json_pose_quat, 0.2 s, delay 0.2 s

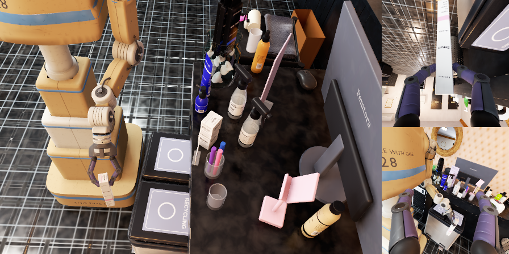R 329 -98 1250, -34 94 -7, 91 35 24, 126, tips 0 -74 146, 0 74 147. L 445 233 789, 66 5 -75, -15 99 -7, 25, tips 0 21 146, 0 -21 147. Camera 892 490 1760, -59 3 -81, -2 100 6
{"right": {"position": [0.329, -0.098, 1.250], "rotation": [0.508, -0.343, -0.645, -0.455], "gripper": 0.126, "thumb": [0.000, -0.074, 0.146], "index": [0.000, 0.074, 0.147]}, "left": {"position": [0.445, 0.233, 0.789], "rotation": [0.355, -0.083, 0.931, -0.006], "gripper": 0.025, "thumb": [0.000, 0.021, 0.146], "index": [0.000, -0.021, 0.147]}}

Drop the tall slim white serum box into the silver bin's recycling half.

{"right": {"position": [0.329, -0.098, 1.222], "rotation": [0.508, -0.343, -0.646, -0.455]}, "left": {"position": [0.445, 0.233, 0.761], "gripper": 0.010, "thumb": [0.000, 0.014, 0.144], "index": [0.000, -0.009, 0.143]}}
